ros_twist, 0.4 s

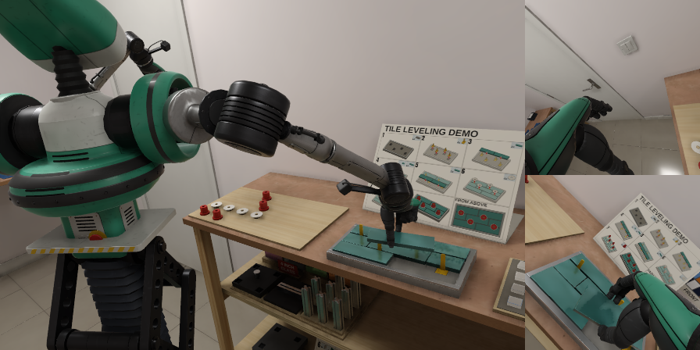R 102 -668 952, 10 -2 -99, 96 -27 10, 42, tips 15 14 124, 24 71 125, 6 71 125, -10 43 56, -22 42 51. L 548 60 1294, 0 0 -100, -100 0 0, 96, tips 15 12 123, 21 -106 124, 4 -106 125, -13 -107 122, -28 -104 102. Base. Camera -705 -555 1412, 92 21 -33, 18 -97 -13

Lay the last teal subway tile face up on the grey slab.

right_twist: {linear: {x: -0.064, y: -0.086, z: -0.066}, angular: {x: -0.01, y: -0.02, z: -0.50}}
right_gripper: {position: 0.027}
right_thumb: {thumb_x: 0.000, thumb_y: 0.000, thumb_z: 0.000}
right_index: {index_x: 0.000, index_y: 0.000, index_z: 0.000}
right_middle: {middle_x: 0.000, middle_y: 0.000, middle_z: 0.000}
right_ring: {ring_x: 0.000, ring_y: 0.000, ring_z: 0.000}
right_little: {little_x: 0.000, little_y: 0.000, little_z: 0.000}
left_twist: {linear: {x: 0.000, y: 0.000, z: 0.000}, angular: {x: 0.00, y: 0.00, z: 0.00}}
left_gripper: {position: 0.096}
left_thumb: {thumb_x: 0.000, thumb_y: 0.000, thumb_z: 0.000}
left_index: {index_x: 0.000, index_y: 0.000, index_z: 0.000}
left_middle: {middle_x: 0.000, middle_y: 0.000, middle_z: 0.000}
left_ring: {ring_x: 0.000, ring_y: 0.000, ring_z: 0.000}
left_little: {little_x: 0.000, little_y: 0.000, little_z: 0.000}
cmd_vel: {linear: {x: 0.000, y: 0.000}, angular: {z: 0.000}}
